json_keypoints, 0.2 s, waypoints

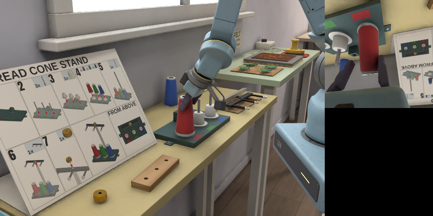R 445 -113 112, 42 -27 -86, 55 84 0, 60. Camera 504 806 420, 0 -95 -32, -100 0 -1
{"arm": {"points": [394.1, -80.4, 216.2, 422.8, -146.6, 112.4, 466.2, -80.0, 112.4]}}

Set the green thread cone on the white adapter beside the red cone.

{"arm": {"points": [387.0, -73.3, 233.1, 415.7, -139.6, 129.4, 459.3, -73.0, 129.4]}}
